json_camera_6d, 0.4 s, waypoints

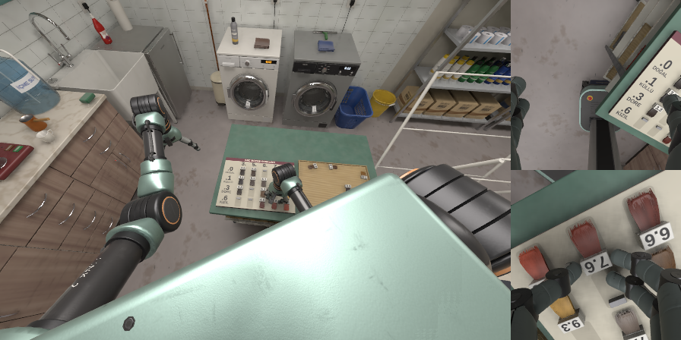R 98 143 831, -3 55 84, -88 -41 24, 25, tips 0 -22 146, 12 22 147, -12 17 146. L -313 -66 704, 0 50 87, 91 -35 20, 126, tips 0 75 145, 12 -74 147, -12 -74 147. Base. Head -24 60. Camera 830, 0 -50 -87
{"right": {"position": [0.098, 0.143, 0.831], "rotation": [-0.473, 0.729, -0.495, -0.881, -0.410, 0.237], "gripper": 0.025, "thumb": [0.000, -0.022, 0.146], "index": [0.012, 0.022, 0.147], "middle": [-0.012, 0.017, 0.146]}, "left": {"position": [-0.313, -0.066, 0.704], "rotation": [-0.408, -0.791, 0.456, 0.913, -0.354, 0.204], "gripper": 0.126, "thumb": [0.000, 0.075, 0.145], "index": [0.012, -0.074, 0.147], "middle": [-0.012, -0.074, 0.147]}, "base": [0.000, 0.000, 0.000], "head": [-0.419, 1.048]}

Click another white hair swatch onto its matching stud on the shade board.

{"right": {"position": [0.093, 0.134, 0.817], "rotation": [-0.471, 0.725, -0.503, -0.881, -0.418, 0.223], "gripper": 0.034, "thumb": [0.000, -0.026, 0.145], "index": [0.012, 0.026, 0.147], "middle": [-0.012, 0.024, 0.146]}, "left": {"position": [-0.313, -0.066, 0.705], "rotation": [-0.408, -0.791, 0.456, 0.913, -0.354, 0.204], "gripper": 0.126, "thumb": [0.000, 0.075, 0.145], "index": [0.012, -0.074, 0.147], "middle": [-0.012, -0.074, 0.147]}, "base": [0.000, 0.000, 0.000], "head": [-0.419, 1.048]}
